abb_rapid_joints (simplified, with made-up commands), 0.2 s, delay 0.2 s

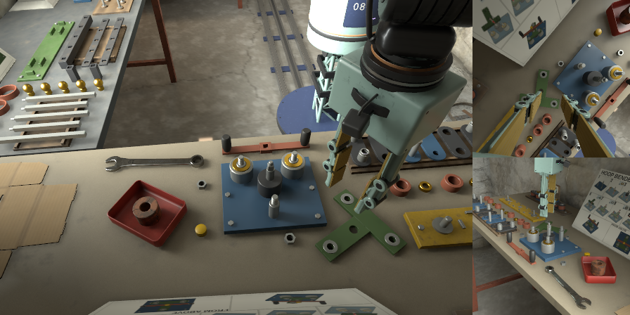R joints 18 53 85 -1 43 41, 873 -275 109, -2 0 -100, -85 -53 2, 55. Torso joints 166. Camera 1179 -469 562, -65 0 -76, 6 100 -5
MoveAbsJ [17.9,53.1,85.2,-0.8,42.8,41.0], v10, fine, tool0;
g_MoveTo 55.1;
Set_torso [166.4];

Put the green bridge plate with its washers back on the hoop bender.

MoveAbsJ [16.3,56.1,82.3,-0.3,41.6,43.5], v100, fine, tool0;
